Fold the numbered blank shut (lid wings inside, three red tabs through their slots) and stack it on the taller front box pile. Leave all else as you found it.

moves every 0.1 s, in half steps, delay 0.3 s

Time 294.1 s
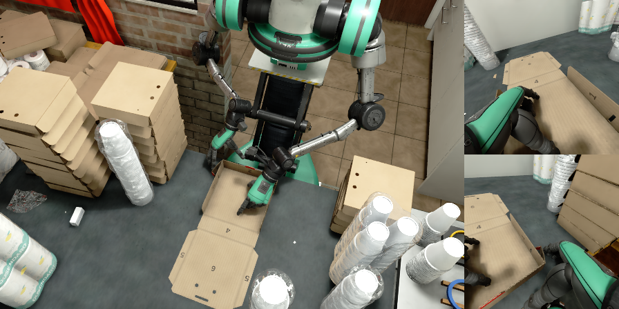C557 R494788431525589463405516473096t515488623i521606624m504606626r488606622l472604602e472747534 L510795395459590514533501594074t515514622i515394624m506456574r490460567l479461559e614742448

Ri500499500 Lt495493502
Lt496493502
R500500497i500498500
Ri500497501
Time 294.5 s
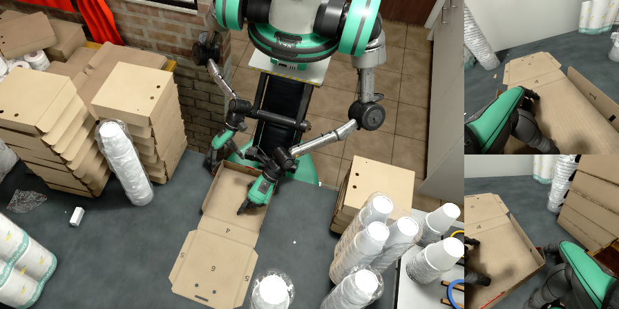C557 R494789431525589463405516473096t515488623i521605624m504606626r488606622l472604602e472747534 L510795395459590513533501594072t515513623i515395624m506456574r490460567l479461559e614742448

Ri500495502 Lt496493502
R502500497i500494502
R505500494 Lt496492502i498513503
R507500490
R507500490i500498500
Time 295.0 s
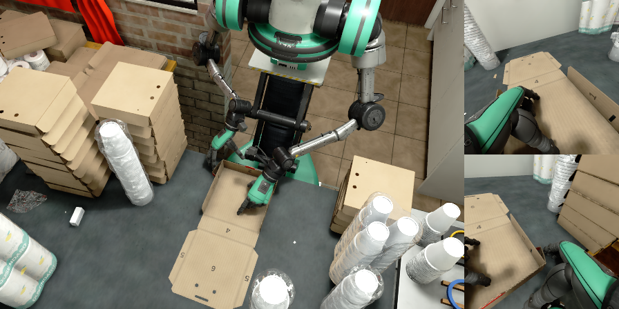C557 R494788431525589463405516473096t515488623i521602625m504606626r488606622l472604602e473747534 L510795395459590513533501594072t515513623i515395624m506456574r490460567l479461559e614742448

R507502490
R509502492i500498501
R509500492i500496502
R508500493i500497501
